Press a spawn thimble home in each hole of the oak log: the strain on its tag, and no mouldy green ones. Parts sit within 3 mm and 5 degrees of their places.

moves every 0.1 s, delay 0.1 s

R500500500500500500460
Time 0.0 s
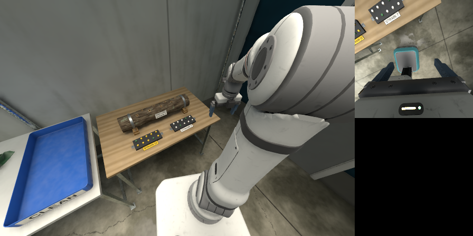C548 R558615361500600499599500517110e535514282

R498503503500499500460
R496507509500497500460
R493513517500495500460
R489519525500495500460
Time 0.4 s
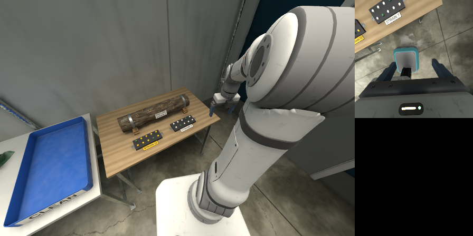C548 R557617363500600499598500520092e535514284

R485525531500495500460
R483529537500495500460
R482531540501495500464
R481532540501495500500
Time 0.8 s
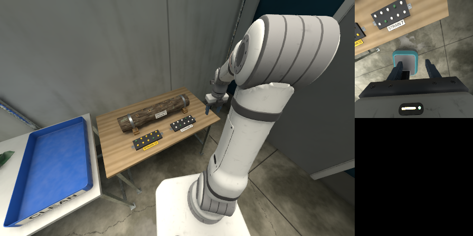C548 R550628377500600499596500527056e537518299

R481533539501495500500
R482534539501495500500
R483535538500495501500
R484536537500495501500
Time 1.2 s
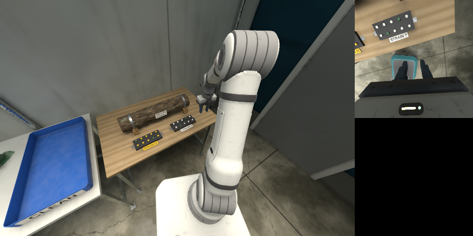C548 R542643394500600499594500534034e536526319

R485539535501495500500
R485541532501495500500
R487544528501495500500
R489547524501496500500
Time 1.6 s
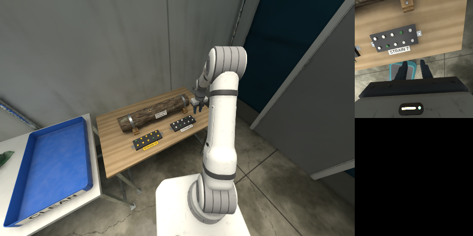C548 R536660408500600499591500541034e534538337

R492545517501495500500
R495540511501495500500
R498531506501495500500
R499522502500495500500
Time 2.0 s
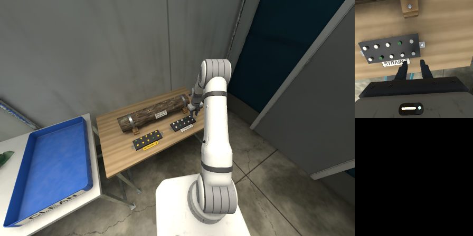C548 R532680415500600500587500549034e532554352

R500513501
R500507500501499500500
R500504500
hold
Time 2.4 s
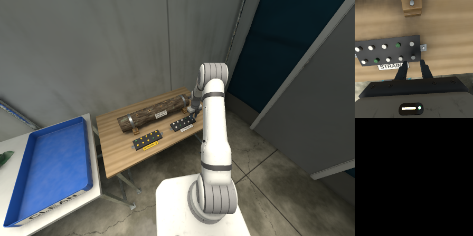C548 R532684416500600500586500551034e532556354

hold
hold
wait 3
R499503500500500500489
R498506502
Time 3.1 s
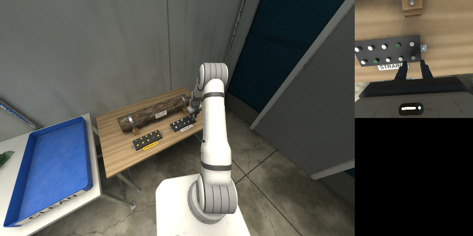C548 R532684416500600500586500551034e532556354

R498509503
R498510502
R499510501
R500509500
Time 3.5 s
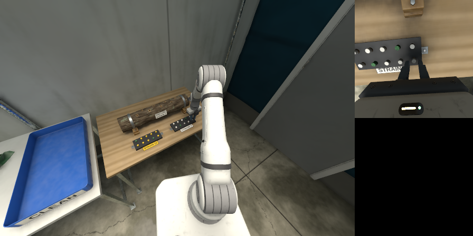C548 R531688417500600500586500551023e532559356

R500506500500499500500
R500504500500499500486
hold
hold
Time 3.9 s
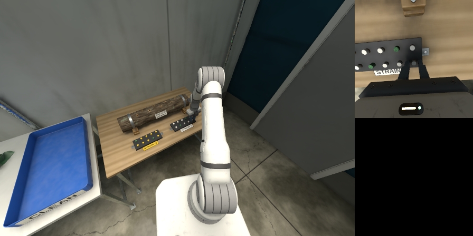C548 R531691417500600500585500552021e532561357

hold
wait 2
R500499500500501500497
R500495500
R500489500
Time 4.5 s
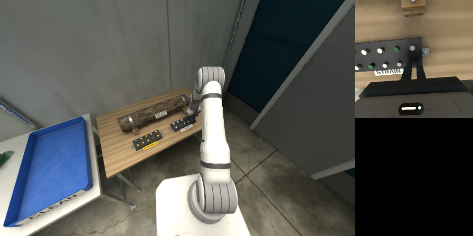C548 R531691417500600500586500551011e532561357

R500479500
R498469502
R494459506
R489454511
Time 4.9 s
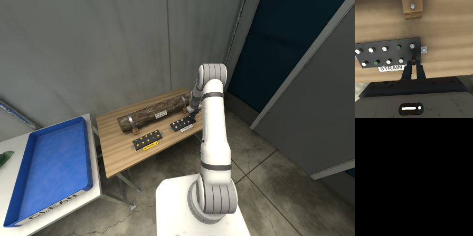C548 R531683417500600500586500551011e531556353

R483454517
R478459522
R474465526
R471470530
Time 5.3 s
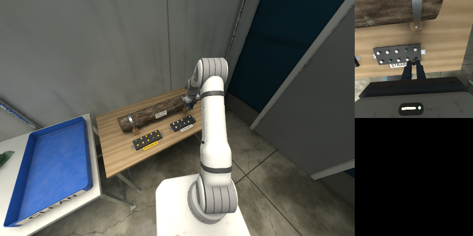C548 R524663424500600500586500551011e528550349

R468475532
R466480534
R464485535
R465490535
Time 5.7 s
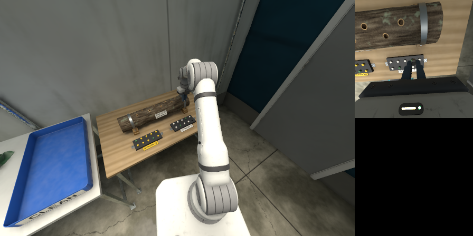C548 R511652438501600500586500551011e521557353

R469496532
R474500527
R482504519
R489506512
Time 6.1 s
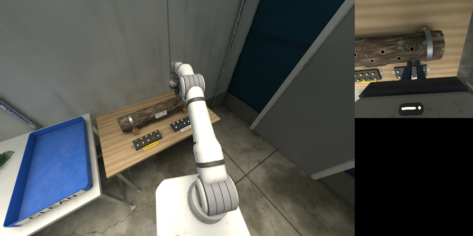C548 R496650452501600500586500551011e513577363

R495506506
R498504503
R499502501
R500501500
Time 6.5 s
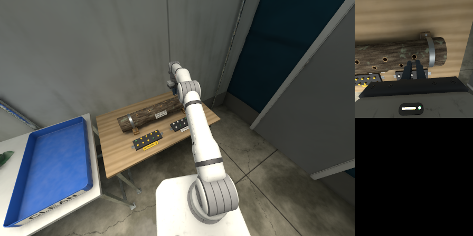C548 R494652454500600500586500551011e512581364

hold
hold
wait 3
R501505500
R502511501
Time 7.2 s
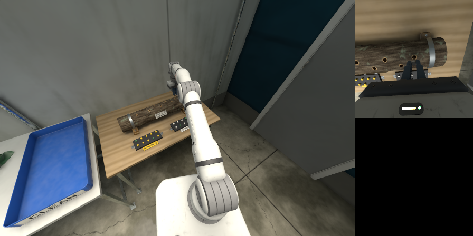C548 R494653455500600500586500551011e513581364

R501514501
R500512500
R500510499
R500509500
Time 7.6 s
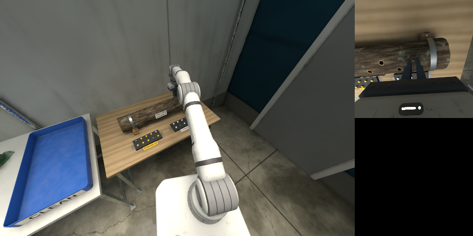C548 R494658455500600500586500551011e513583365

R500507500
R500504500500500500509
hold
hold
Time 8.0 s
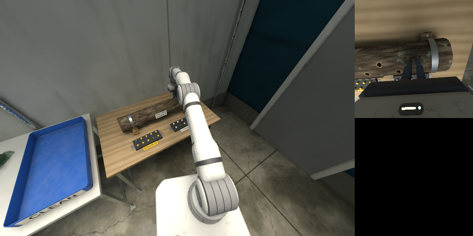C548 R494661455500600500586500551013e513585366

hold
hold
R500494499
R500488500500500500480
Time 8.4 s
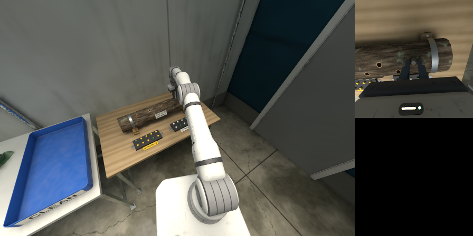C548 R494661455500600500586500551020e513585365

R500490500
hold
hold
hold
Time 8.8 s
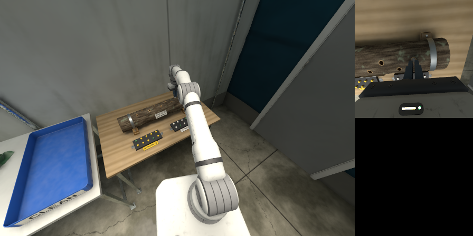C548 R494658455500600500586500551000e513583365

hold
hold
R500504500
R500509499
R500513499
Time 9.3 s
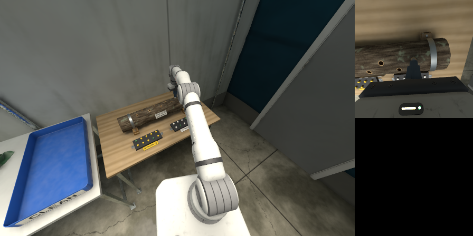C548 R494660455500600500586500551000e513584365

R500514500
R500514500
R500518500
R500518500
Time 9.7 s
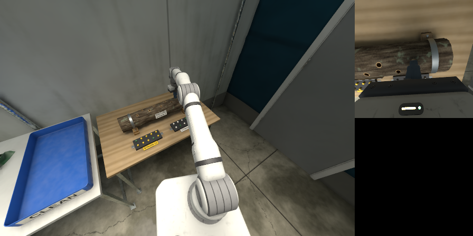C548 R494662456500600501586499551000e512585367

R500518500
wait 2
R500507500
R502497498498500500523
R510488491
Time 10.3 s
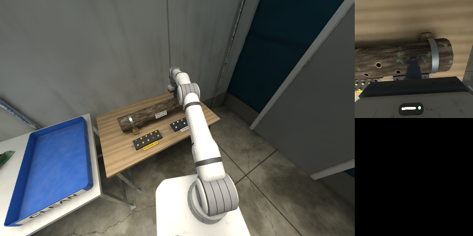C548 R494661455500600501586499551000e512585366

R520482482
R529487474
R533500470
R535509469500500500500
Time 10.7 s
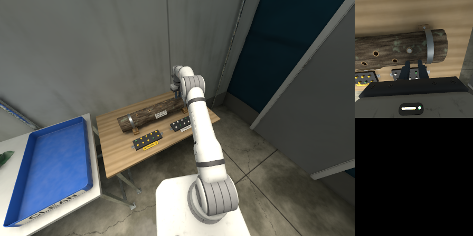C548 R502657448500600500586500551023e517571361

R534514469
R532522470
R529528473
R525534477
